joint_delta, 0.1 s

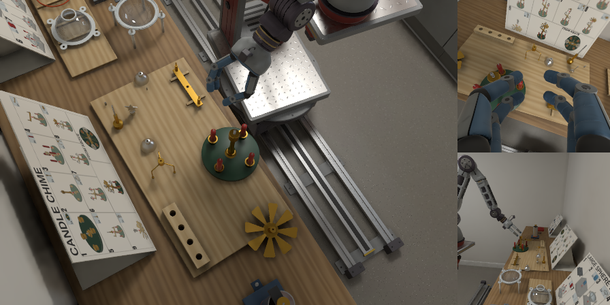R joints 64 17 141 16 -26 67, 434 -479 201, 20 -70 -69, -88 -44 18, 30, tips 18 -23 147, 18 23 147, -18 23 147, -18 -23 146. Torso joints 496. Base. Camera 928 -747 1143, -34 22 -92, 39 92 7

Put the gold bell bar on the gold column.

R602483466390633402501t500500500i500499500m500500500r500500500 B500500500
